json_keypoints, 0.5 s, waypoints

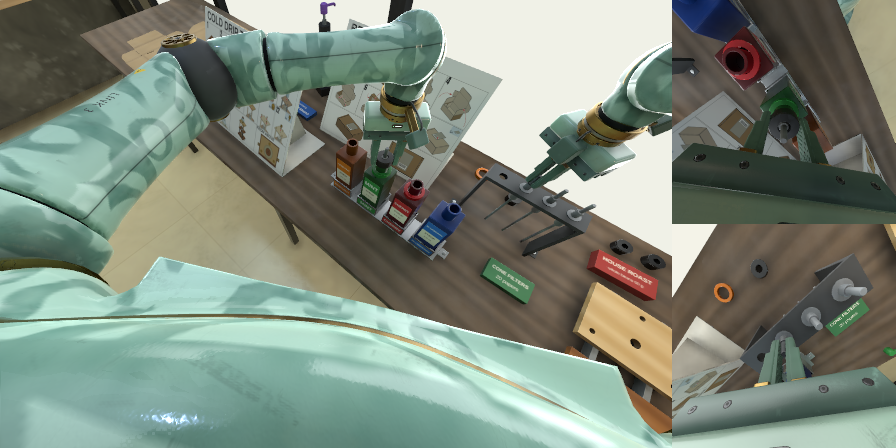R 490 -327 192, 1 0 -100, -86 -51 0, 7. L 481 -13 186, 0 0 -100, -20 98 0, 37. Base. Camera 120 14 569, 42 10 -90, 22 -97 0
{"right": {"points": [489.0, -327.0, 311.7, 501.3, -320.6, 191.7, 478.0, -334.4, 191.6]}, "left": {"points": [480.6, -12.9, 305.9, 475.2, 14.5, 185.8, 486.4, -41.0, 186.0]}, "base": [0.0, 0.0, 0.000]}

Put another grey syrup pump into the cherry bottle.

{"right": {"points": [489.4, -327.2, 311.2, 501.2, -320.8, 191.3, 478.3, -334.4, 191.2]}, "left": {"points": [480.9, -14.8, 300.7, 500.5, 3.3, 180.8, 460.9, -31.4, 180.7]}, "base": [0.0, 0.1, 0.000]}
